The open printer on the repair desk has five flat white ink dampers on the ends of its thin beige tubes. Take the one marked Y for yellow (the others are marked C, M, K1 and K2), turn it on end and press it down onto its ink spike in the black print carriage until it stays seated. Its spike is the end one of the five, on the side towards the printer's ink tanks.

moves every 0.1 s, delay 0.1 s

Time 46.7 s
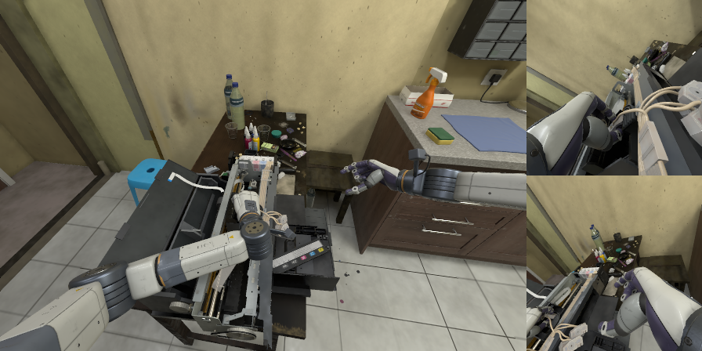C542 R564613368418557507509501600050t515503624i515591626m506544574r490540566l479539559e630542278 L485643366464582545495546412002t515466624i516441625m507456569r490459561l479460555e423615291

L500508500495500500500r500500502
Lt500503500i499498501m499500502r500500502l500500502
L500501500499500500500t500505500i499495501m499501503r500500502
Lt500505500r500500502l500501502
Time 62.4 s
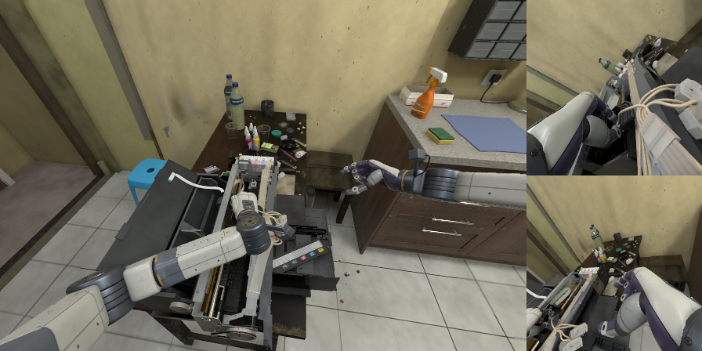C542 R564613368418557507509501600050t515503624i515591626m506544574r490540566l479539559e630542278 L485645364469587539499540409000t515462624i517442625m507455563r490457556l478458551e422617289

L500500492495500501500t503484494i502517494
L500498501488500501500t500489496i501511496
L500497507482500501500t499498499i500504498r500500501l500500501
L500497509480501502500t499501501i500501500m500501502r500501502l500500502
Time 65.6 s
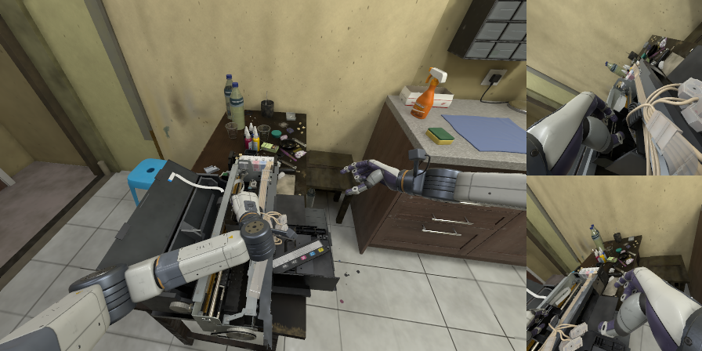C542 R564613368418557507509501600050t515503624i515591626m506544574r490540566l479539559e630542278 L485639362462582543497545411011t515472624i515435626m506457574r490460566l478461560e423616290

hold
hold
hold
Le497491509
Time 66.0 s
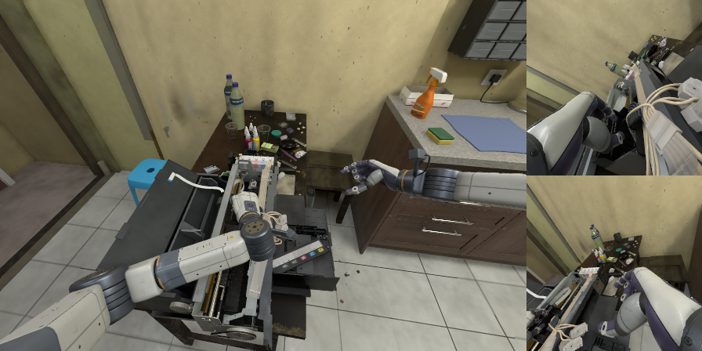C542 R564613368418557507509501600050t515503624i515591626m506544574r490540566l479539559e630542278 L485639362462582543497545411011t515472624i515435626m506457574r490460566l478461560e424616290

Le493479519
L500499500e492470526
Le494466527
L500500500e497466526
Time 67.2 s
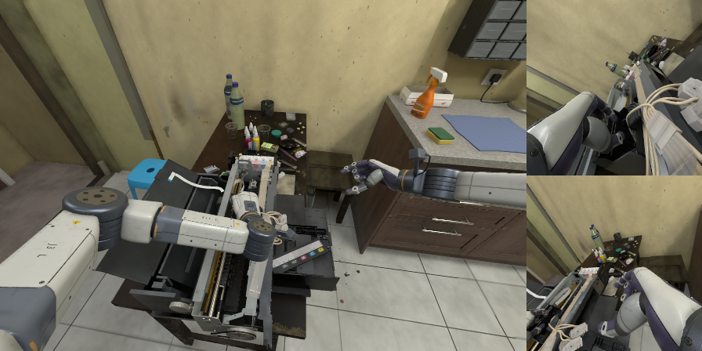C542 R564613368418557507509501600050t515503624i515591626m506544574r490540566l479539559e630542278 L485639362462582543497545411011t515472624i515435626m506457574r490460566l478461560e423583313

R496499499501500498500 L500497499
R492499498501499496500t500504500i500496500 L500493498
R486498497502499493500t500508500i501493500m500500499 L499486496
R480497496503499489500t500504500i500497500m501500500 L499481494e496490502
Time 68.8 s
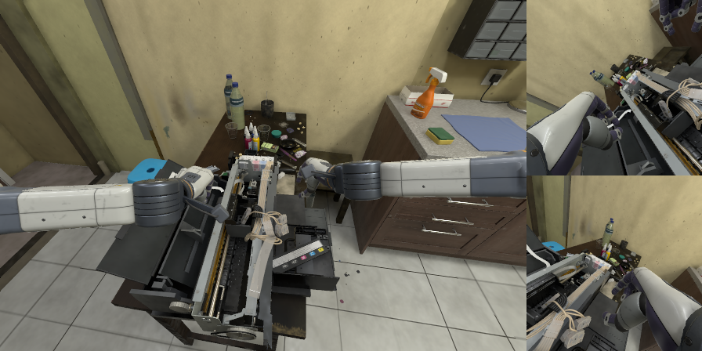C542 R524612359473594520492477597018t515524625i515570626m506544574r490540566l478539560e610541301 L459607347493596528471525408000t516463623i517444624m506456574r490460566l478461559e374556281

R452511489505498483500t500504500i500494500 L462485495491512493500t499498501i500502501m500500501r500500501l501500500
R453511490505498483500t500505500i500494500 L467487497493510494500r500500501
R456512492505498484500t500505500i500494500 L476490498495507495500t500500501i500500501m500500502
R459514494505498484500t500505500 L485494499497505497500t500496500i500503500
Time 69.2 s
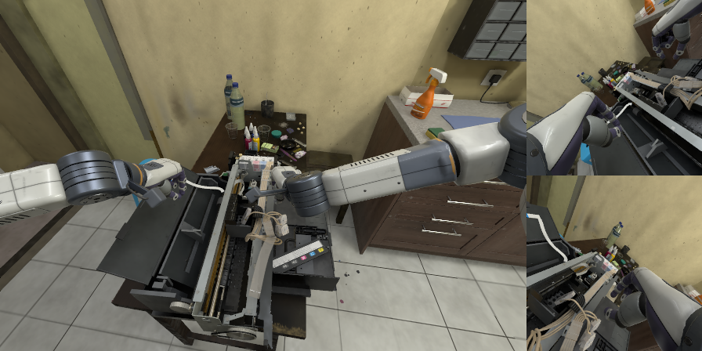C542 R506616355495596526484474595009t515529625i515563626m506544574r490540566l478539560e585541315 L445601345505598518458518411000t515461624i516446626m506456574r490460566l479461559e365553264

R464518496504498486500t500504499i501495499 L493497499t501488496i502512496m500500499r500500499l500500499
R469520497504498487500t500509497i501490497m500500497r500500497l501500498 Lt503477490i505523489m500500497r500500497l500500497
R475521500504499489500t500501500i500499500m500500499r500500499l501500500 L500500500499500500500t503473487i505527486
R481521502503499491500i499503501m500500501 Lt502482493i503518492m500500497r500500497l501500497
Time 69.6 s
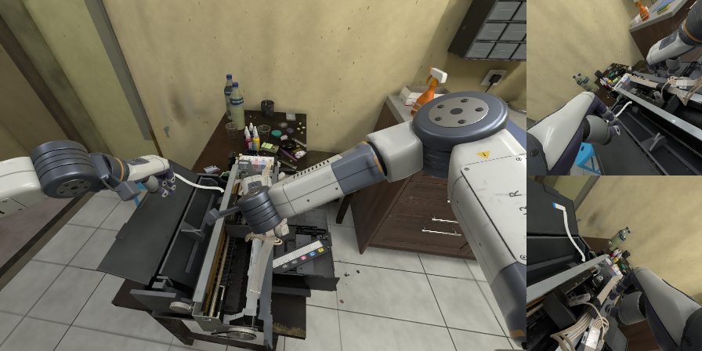C542 R492623354513594532476472593000t515537623i516555624m506544573r490540565l479539559e563544319 L442600345508598516456518412000t514458624i517449625m506456572r490460564l479461558e365553262

R487520504502499494500m500500502r500500501l500500501 Lt502492497i502508497m500500497r500500497l501499497
R493519504501499496500 Lt501499499i500502499m500500497r500500497
R498516505501500498500 Lm500500497r500500497l500500498
R501514505 Lm500500497r500499498l500499499
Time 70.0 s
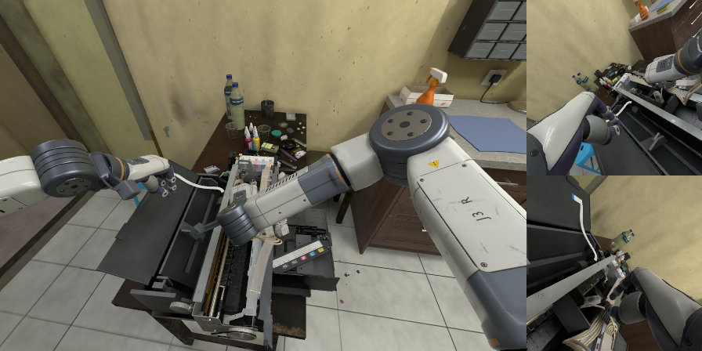C542 R488631356520592534473472592002t515534625i516559626m506544575r490540566l479539560e556549320 L442600345508599515456517412000t514459624i517448625m506456569r490460560l479460555e365553262

R502510504 Lm500500498
R501506502 Lm500500499r499499500l500499500
R501503501 Lm500500501r499499501l500500501
hold
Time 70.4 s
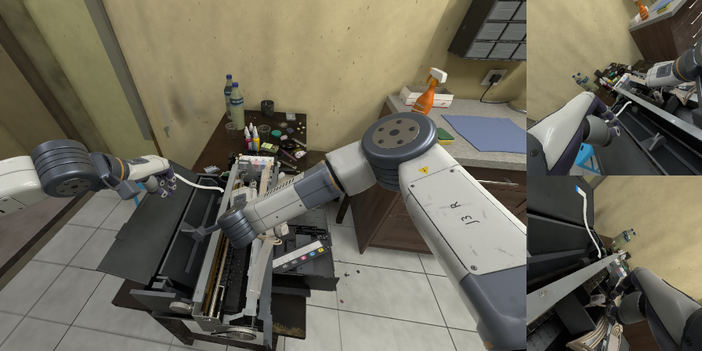C542 R488635357520592535473471592002t515534625i516559626m506544575r490540566l479539560e555551320 L442600345508599515456517412000t514459624i517448625m506456567r490459559l479459554e364553262

hold
R500500500
Lt501498499
R500501500
R501503501
R502506502
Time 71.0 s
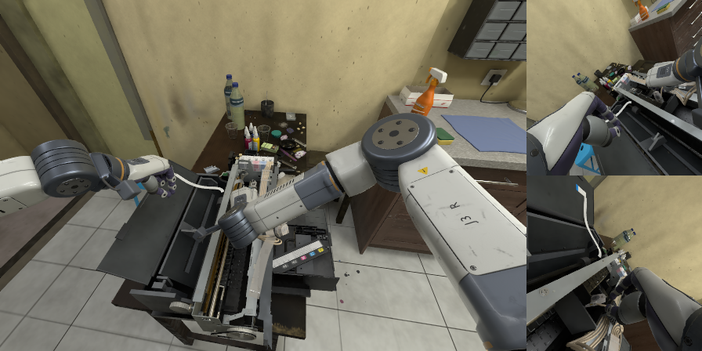C542 R488635357520592535473471592002t515534625i516559626m506544575r490540566l479539560e555552320 L442600345508599515456517412000t514460623i517448625m506456568r490459560l479459555e364553262

R503509503
R503510504
R503509504
R502508503
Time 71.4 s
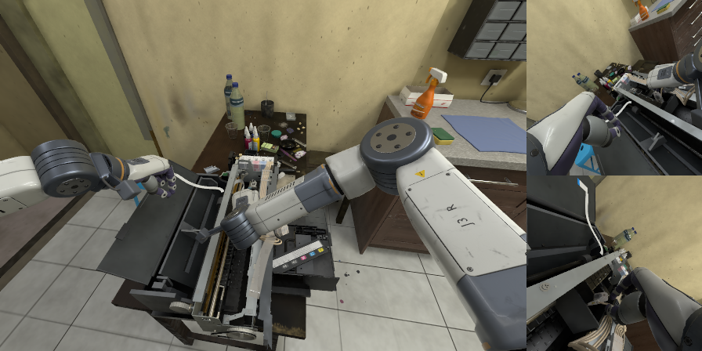C542 R489639358520592535473471592002t515534625i516559626m506544575r490540566l479539560e556554320 L442600345508599515456517412000t514460623i517448625m506456568r490459560l479459555e364553262

R503508503t499500500
R503507502
R503504502
R502503501t497499500 Lt501497499
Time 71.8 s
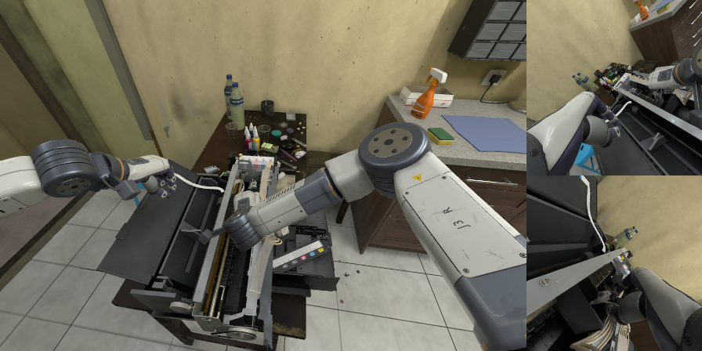C542 R490641359520592535473471592001t517536624i516559626m506544575r490540566l479539560e556556320 L442600345508599515456517412000t514460623i517448625m506456568r490459560l479459555e365553262

R502502501t498504500i501494500
hold
Ri501493499
Rt498503500i501493498
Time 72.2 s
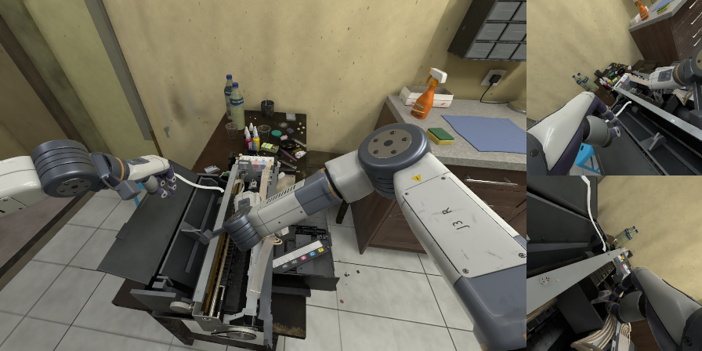C542 R490642359520592535473471592000t517539624i516556626m506544575r490540566l479539560e556556320 L442600345508599515456517412000t514460623i517448625m506456568r490459560l479459555e365553262

Rt498504500
Ri501494499
Rt499506498i502491497m500500499
Rt500519492i504477491m500500497r500500498l500500498
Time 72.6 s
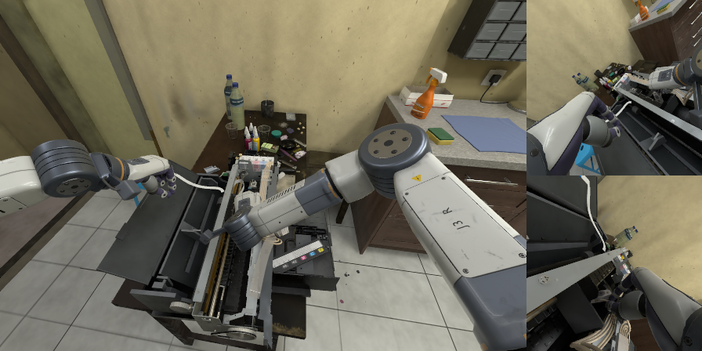C542 R490641359520592535473471592000t517541625i516555627m506544575r490540566l479539560e556556320 L442600345508599515456517412000t514460623i517448625m506456568r490459560l479459555e365553262

Rt502531484i507466482r500500497l501500497
Rt502534482i507463480m500500497
Rm500500497r500500497l501501497
Rm500500497r500500497
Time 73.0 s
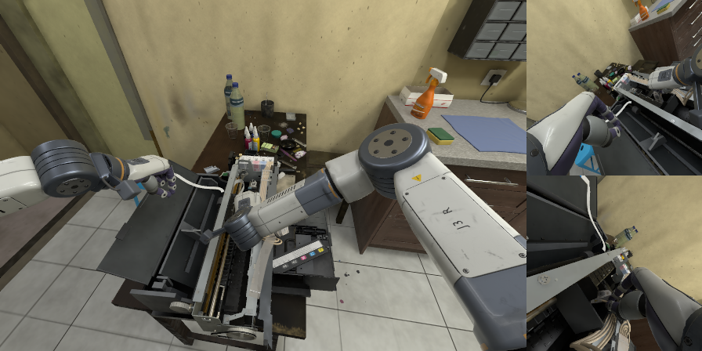C542 R490641359520592535473471592000t517541625i516553626m506544572r490540563l479539557e556556320 L442600345508599515456517412000t514460623i517448625m506456568r490459560l479459555e365553262

Rm500500497l500500498
Rm500500497r500500497l500500498
Rm500500497l500500498
Rm500500497r500501497l500501498
R501500500m500500497l500501498
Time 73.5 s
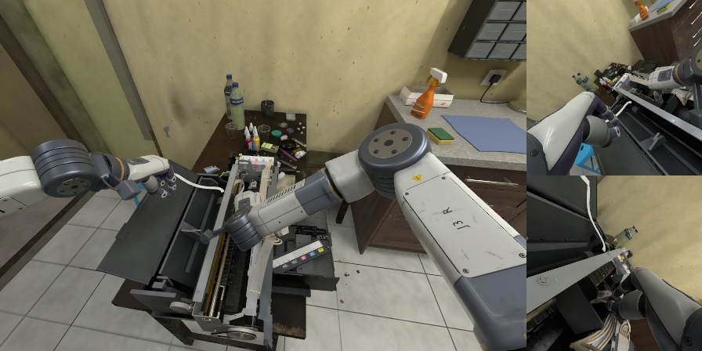C542 R490641360520592535473471592000t517540625i516552626m506544566r490540559l479540553e556556320 L442600345508599515456517412000t514460623i517448625m506456568r490459560l479459555e365553262

R500499500r500501498
R500496500t503535482m500501498r500501499
R500492500499501501500r500501499l500501499
R500489501496503502500t502528487i506472486m500501498
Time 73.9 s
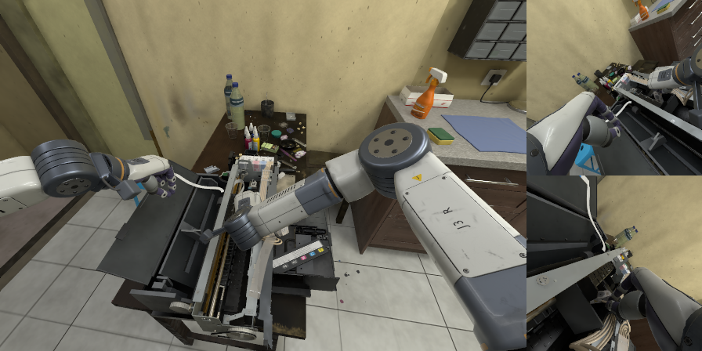C542 R490641359520592534473471592000t517540625i516552626m506545563r490541557l478541552e556555320 L442600345508599515456517412000t514460623i517448625m506456568r490459560l479459555e365553262

R499490502494506503500t500520492i504480491r500501499l500501499
R499491503492509504500t500518493i503482492
R500492503490511505500r499501499
R501491503489512506500i503481492
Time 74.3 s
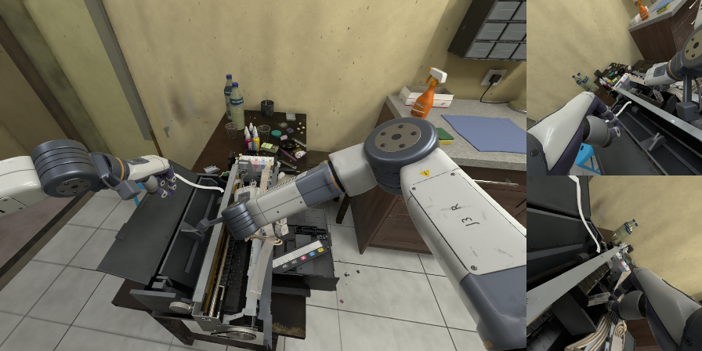C542 R490637360519595526481477596000t517540625i517554626m506545562r490542556l478542551e557553320 L442600345508599515456517412000t514460623i517448625m506456568r490459560l479459555e364553262

R501492503489511506500i501480492m500500501
R501492503489511505500
R501492503489511505500
R500494503491510504500
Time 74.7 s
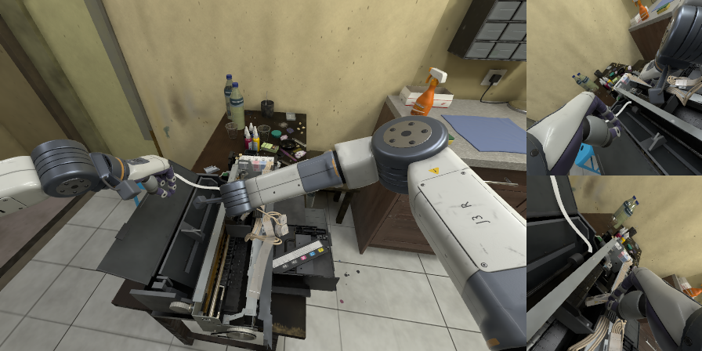C542 R490634360514599506500494600000t517540625i516553626m506545563r489543556l478542551e559552320 L442600345508599515456517412000t514460623i517448625m506456568r490459560l479459555e364553262

R500496502494507503500
R500498501496504502500
hold
hold
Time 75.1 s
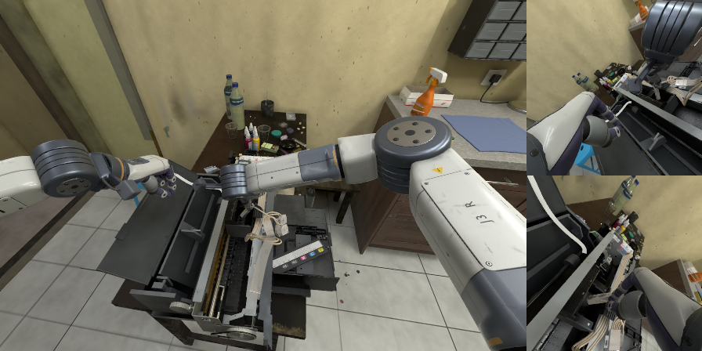C542 R491632361510599497509502600000t517540625i516553626m506545563r489543556l478542551e560553320 L442600345508599515456517412000t514460623i517448625m506456568r490459560l479459555e365553262

hold
R500499501499501501500
R500498501497504503500
R501496503494507505500
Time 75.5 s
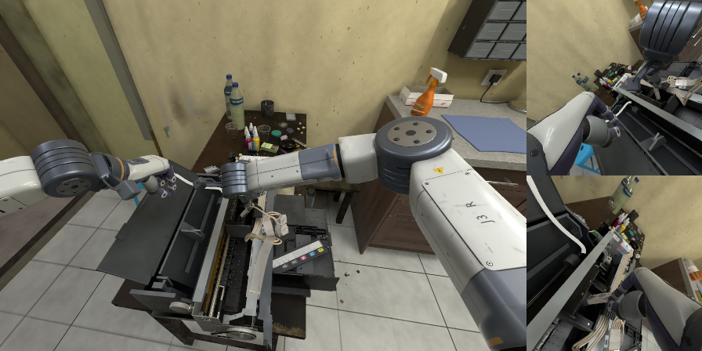C542 R491632361509600496510503599000t517540625i516553626m506545563r489543556l478542551e560553320 L442600345508599515456517412000t514460623i517448625m506456568r490459560l479459555e365553262

R502495504492510506500 L501501500
R502494505491511508500 L505503500501499500500
R502495504490512508500 L510507500502497500500
R503495504490512508500 L519512500503495500500
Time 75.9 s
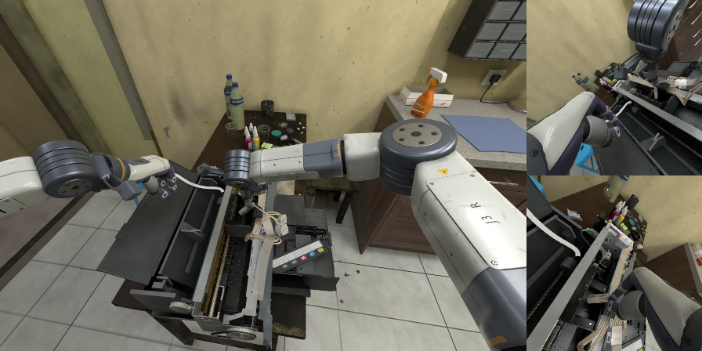C542 R491630362498599484523516596000t517540625i516553626m506545563r489543556l478542551e562554320 L444601345508598516456518412000t514460623i517448625m506456568r490459560l479459555e365554263

R503496505490512508500 L526516500505493501500
R504498505489512509500 L532518499506492501500
R504499505489512509500 L534520499506491501500
R504500504490512509500 L535520500506491500500e522516539
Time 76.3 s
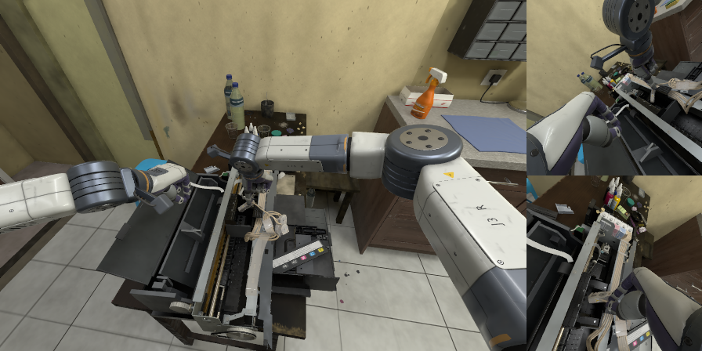C542 R492629363483594471536533587000t517540625i516553626m506545563r489543556l478542551e565557320 L454607345505597523465523409000t514460623i517448625m506456568r490459560l479459555e370558275

R504500504490512508500 L534520501507491500500e528517541
R505500504490513508500 L532520504507491500500
R504500505490513508500 L530520506506491501500
R504500504489512509500 L528520510506491501500
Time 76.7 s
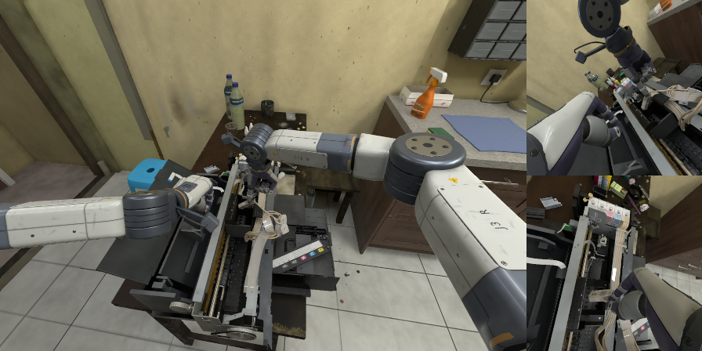C542 R493628365467587463545549574000t516540625i516553626m506545563r489543556l478542551e567560319 L467615346501595532477531408000t514460623i517448625m506456568r490459560l479459555e382566291

R504501504489512509500 L526519513506491501500
R505500504490512508500 L524519514506491500500
R504500503491511507500 L521517513506492500500e533519521
R503500502493508506500 L517514510505494501500
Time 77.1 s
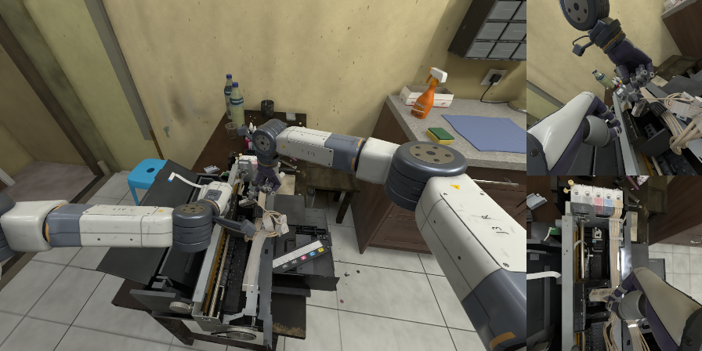C542 R494628366452577458549563560000t516540625i516553626m506545563r489543556l478542551e569563319 L476622351497592538487538408000t514460623i517448625m506456568r490459560l479459555e392573299

R501500501496505504500 L511509507503496501500
R501500501498503502500
R500500500 L501501501501499500500
hold
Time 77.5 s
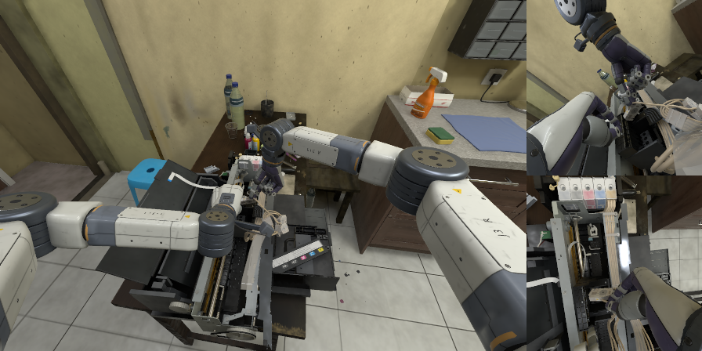C542 R494628366444571457550570551000t516540625i516553626m506545563r489543556l478542551e570565318 L481626354493590542492542409000t514460623i517448625m506456568r490459560l479459555e400577304

hold
hold
hold
hold
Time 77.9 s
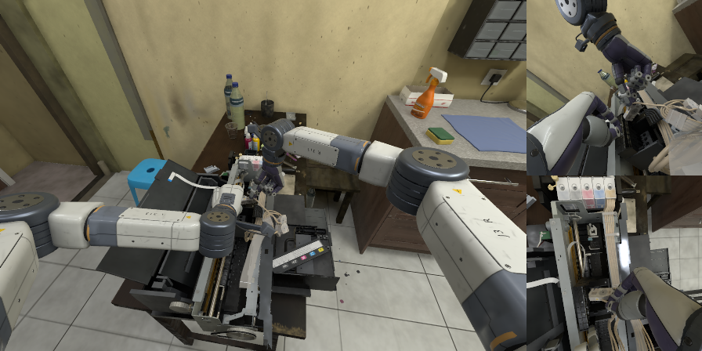C542 R494628366444571457550570550000t516540625i516553626m506545563r489543556l478542551e570565318 L481626354493590543492542410000t514460623i517448625m506456568r490459560l479459555e400578304

hold
hold
hold
L501500501499500499500t501498499i501501500m500500501r500500501l501501501
L501500503499500498500t500502500i500497501m500500504r500500502l500500502
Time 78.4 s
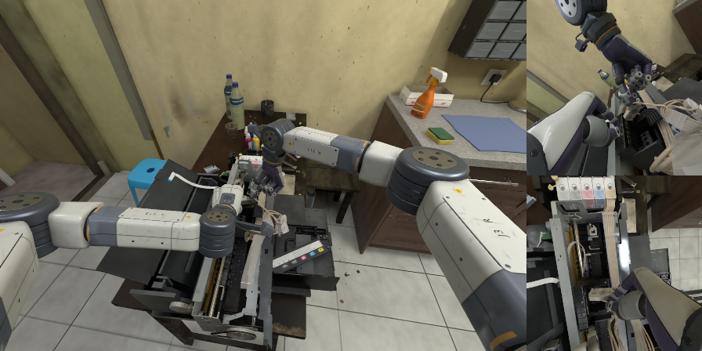C542 R494628367444571457550570550000t516540625i516553626m506545563r489543556l478542551e570565318 L481626354493590543492542410000t514460623i517448625m506456568r490459560l479459555e400578304

L501500506499499496500t500506501i499493501m500500506r500499503l500500502
L502501508498499495500t500509500i499490500r500499503l500500502
L502501510497499495500t500507501i499492500m500500503r500500502l500500502
L503500510497499494500t500506500i499494500
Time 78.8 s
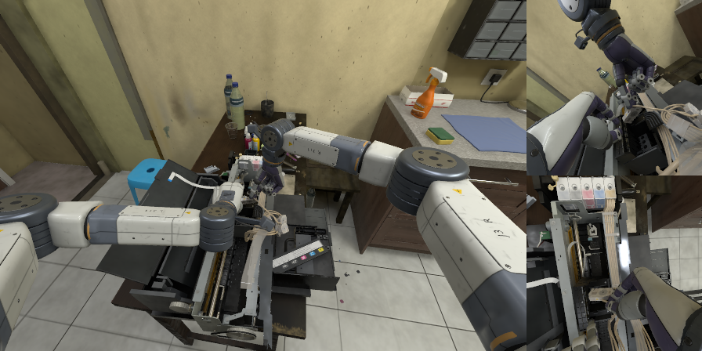C542 R494628367444571457550570550000t516540625i516553626m506545563r489543556l478542551e570565318 L482626357498591540496540409002t514466624i517440626m506456573r490458564l478460557e400578304

L503500510498499494500r500501501l500500501
L503500510498499494500t501505500i499496500r500501501
L503501510497499494500t500503500
L502501510497498494500t500504501i499495500r500501501l501501501
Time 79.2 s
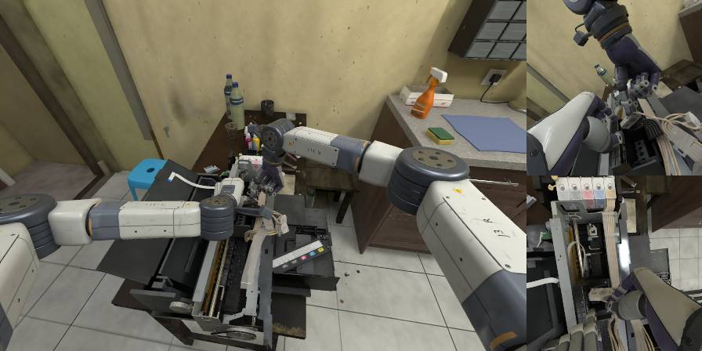C542 R494628367444571457550570550000t516540625i516553626m506545563r489543556l478542551e570565318 L484626361505593537501537407011t515472624i515435626m506456574r490459565l478460558e400578303

L503502510497499494500e502499501
L503503509498499495500t500502500e502499501
L504506508e503501502
L504509507500500498500t501499500i500501500
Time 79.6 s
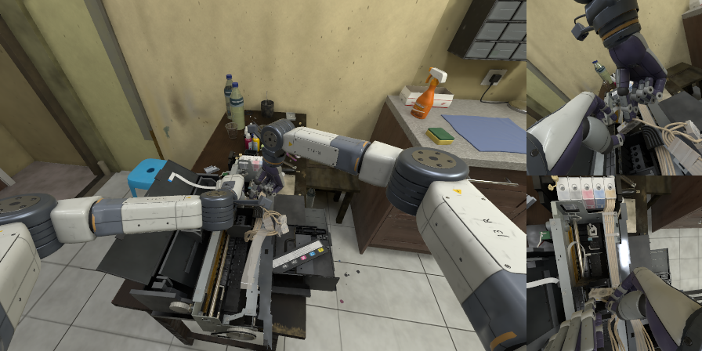C542 R494628367444571457550570550000t516540625i516553626m506545563r489543556l478542551e570565318 L485628365511593534504533406015t515474624i515431626m506456574r490460566l479461559e401579304

L503511506500500499500
L502510505t500499500
L502508503
L501505502
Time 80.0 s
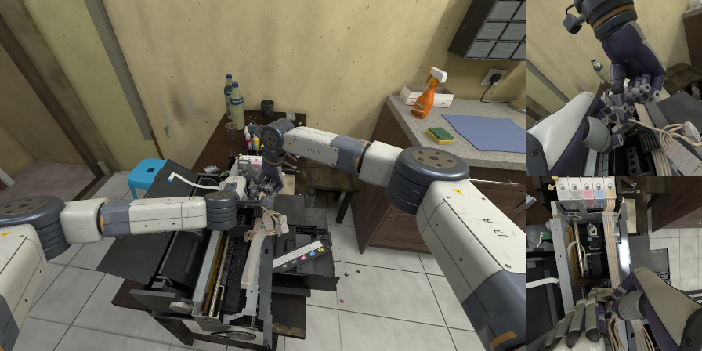C542 R494628366444571457550570550000t516540625i516553626m506545563r489543556l478542551e570565318 L486631367512593534505533406014t515473624i515432626m506456574r490460566l479461559e402581304

hold
hold
Lt500496500i500506500
hold
Lt500496500i500507500
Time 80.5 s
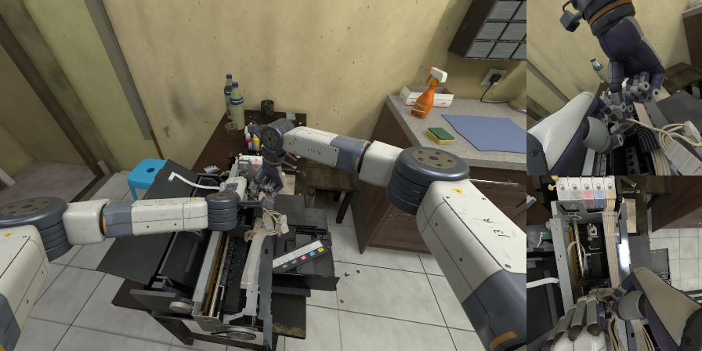C542 R494628367444571457550570550000t516540625i516553626m506545563r489543556l478542551e570565318 L486632367512593534505533406013t515473624i515433626m506456574r490460566l479461559e403581304

Lt500496500i501506500
Lt500496500
Lt500496500
Lt500496500i500502499
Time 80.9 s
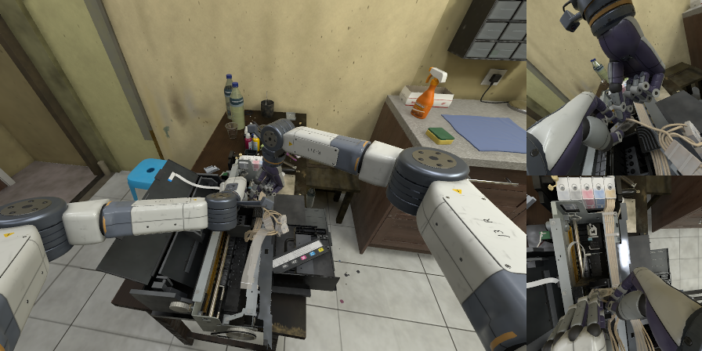C542 R494628367444571457550570550000t516540625i516553626m506545563r489543556l478542551e570565318 L486632367512593534505533406003t515467624i516442626m506456574r490460566l479461559e402581304

Li500503499
Lt500494498i501510497m500500499
Lt501488496i503516495m500500497r500500497l500500497
Lt501486495i503517494l501500497
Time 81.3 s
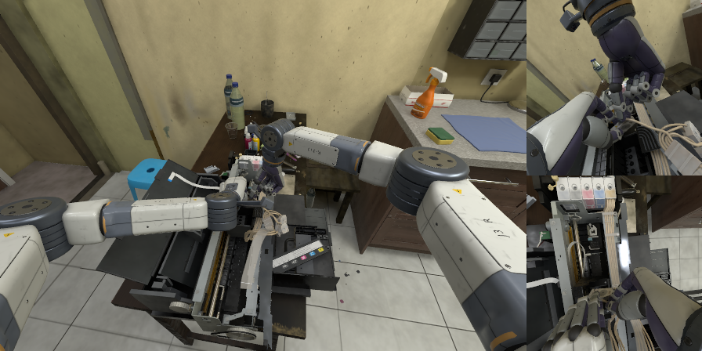C542 R494628366444571457550570550000t516540625i516553626m506545563r489543556l478542551e570565318 L486632367512593534505533406000t515465624i516444626m506456574r490460566l479461559e402581304

Lt502487495i503514494m500500497r500500497
Lt502488496i502513495m500500497r500500497l501499498
Lt501489497i501512496m500500497l500500498
Lt501488496i501514495m500500497r500500497l500500498
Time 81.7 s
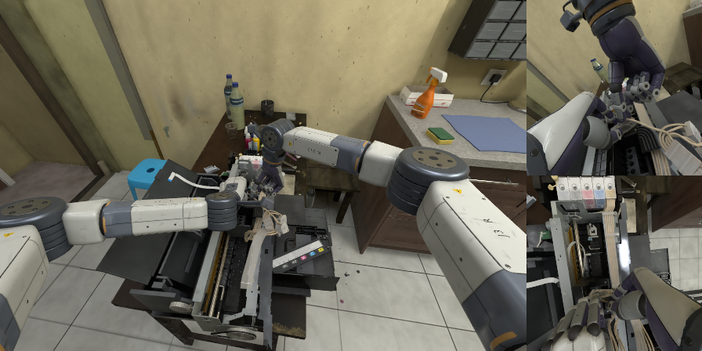C542 R494628366444571457550570550000t516540625i516553626m506545563r489543556l478542551e570565318 L486632367512593534505533406000t515465624i517444626m506456570r490460562l479460556e402581304

L500500500t502487496i502515495m500500497r500500497l500500498
R499500500t500516494i503483494m500500501r500500501l500499501 Lt501489496i502513495m500500497l500499498
R499499499t500509497i502491497m500499505r500499504l501498503 Lt502490497i502511496m500500497r500499497l500499498
Rt499497499i500504500m500500506r501498508l501499505 Lt502491498i502510497m500500497l500499498
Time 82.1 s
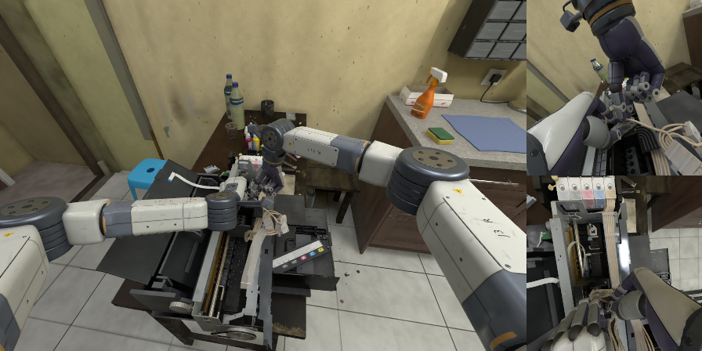C542 R494628367444571457550570550000t516540625i516553626m506545563r489543556l478542551e570565318 L486632367512593534505533406000t515465624i516445626m507456566r490460559l479460553e402581304

R499497500t498494499i498509500m500498508r500499505l501499505 Lt501492498i501509497
R500496501t498494499i498512500m500499507l500499503 Lm500499498r500499499l500499499
R503495502i499509499r500500502l500500502 Lt501493498i501507498m500499499r500498500
R507493505t500497500i500505499l500500502 Lt501494498i501506498m500500501l500500501
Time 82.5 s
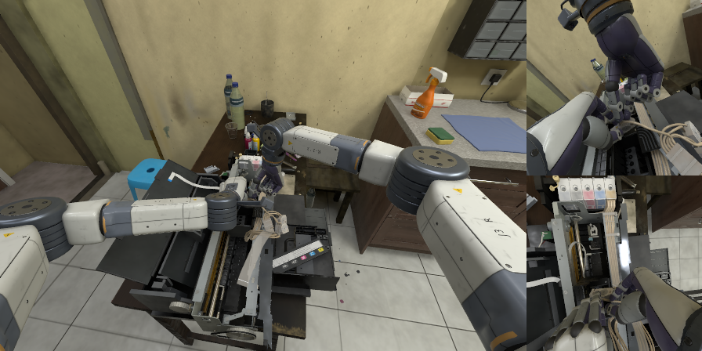C542 R494627366444571457550570550003t515534624i515560626m506543573r490541562l478540556e571564318 L486632367512593534505533406001t515466624i516445626m507455563r490459557l478459551e402581304

R511489509i500501500m500500501r500500502 Lt501495498i501505498m500500502r499499501
R514488513r500500502 L500500500499500501500t501495499i501504499m500501503r499500502l501501502
R517490517l500500501 L500500500499500503500m500500503r500501502l501501502
R516493518 L500500500499500506500t502489497i501508497m500500501l501500501
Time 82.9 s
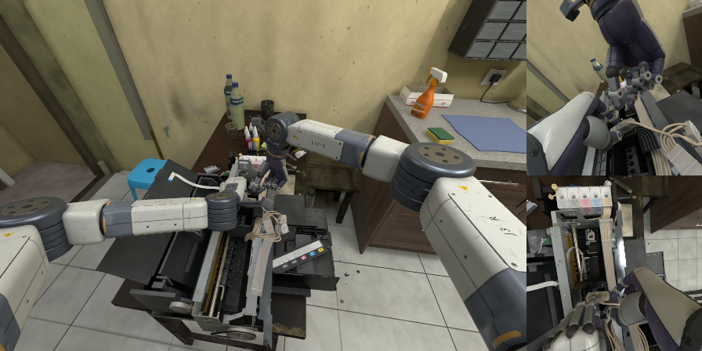C542 R499623371444571457550570550006t515532624i516563626m506543574r490541565l478540558e571562319 L486632367511594533504533406001t515466624i516444626m507456565r490458558l478459553e403581305

R512496514 L500501499498501510500t502490497i501509497m500500499r500500499l500499499
R507498509r500499501l501499501 L501500499497501513500t502492498m500500498
L501500499496501514500t501493498i501508498e516489512
L501501498496501515500i501507498
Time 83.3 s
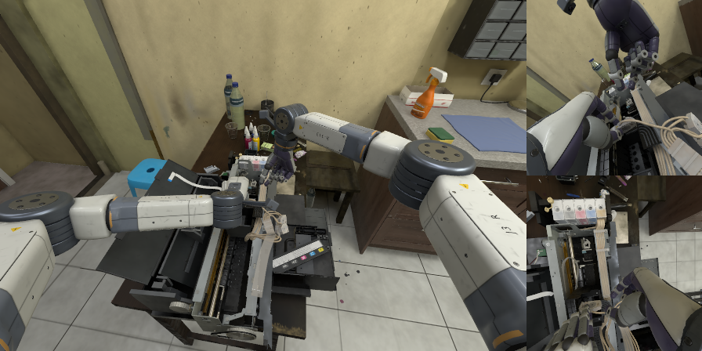C542 R503621376444571457550570550006t515532624i516563626m506543574r490540566l478539559e571562319 L486632367498595530499530405001t515466624i516444626m507456565r490458558l478459552e408578308

L501501498497501514500t501494498m500500501r500500501l501501501
L500501499497501512500t501495499i501506498m500500502
L500501500498500509500t501495499i501504499m500500503r500500502l501501502
L500501499498500506500t501495499r500501502
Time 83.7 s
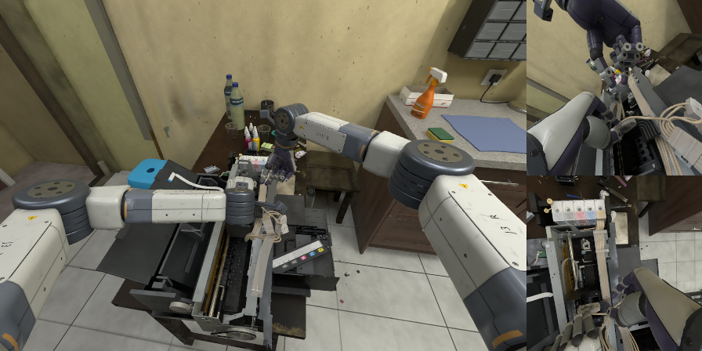C542 R503621376444571457550570550006t515532624i516563626m506543574r490540566l479539560e570562319 L486633366481595526493525403001t515467625i516445626m507456566r490458559l479460553e413576311

Lm500501502r500501502l500500502
Lt500496499m500501502r500501502
Lt500497499i500504499m500500502r500500502l500500502
Lm500500502r500500502l500501502
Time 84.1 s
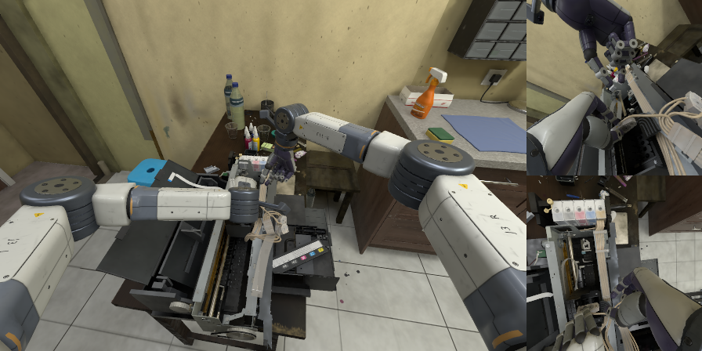C542 R503621376444571457550570550006t515532624i516563626m506543574r490540566l479539560e570562319 L485633366478594525492524403001t515466625i516444626m507457569r490459561l479460555e414576312

Lm500500502
L500503500501500500500t500497500m500500502r500500502
L500506500502500500500l501500501
L499511500503500500500m500500501
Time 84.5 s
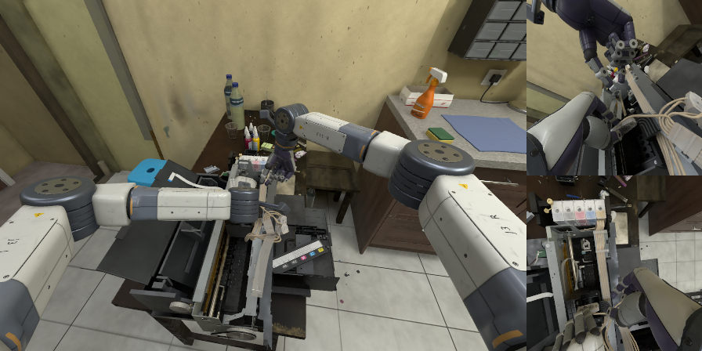C542 R503621376444571457550570550006t515532624i516563626m506543574r490540566l479539560e570562319 L485633366478594525492524403001t515467625i516444626m507457571r490459563l478461557e414576312

L499514501504500500500t500497499m500500501
L499514501l500500501e501505499
L500513502
L499511502i500503499
